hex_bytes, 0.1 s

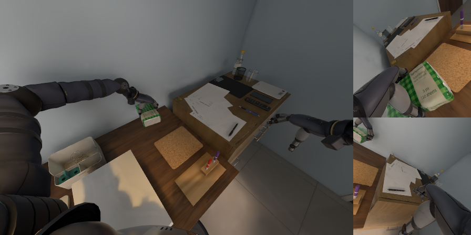R 410 380 275, -4 98 17, -23 -18 96, 96, tips 15 -12 123, 21 106 124, 4 106 125, -13 107 122, -28 104 102. L -165 489 518, -3 100 -2, -89 -4 -46, 77, tips 16 6 124, 21 -86 125, 4 -85 125, -13 -88 121, -28 -90 109. Base. Head 12 46. Camera 684, 0 72 70, 100 0 0

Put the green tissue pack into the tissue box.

8008008008008008000008008008008008008008008008008008008008008008008008008008008008005BE800800800800800800800800800800800800800800800800800810800800
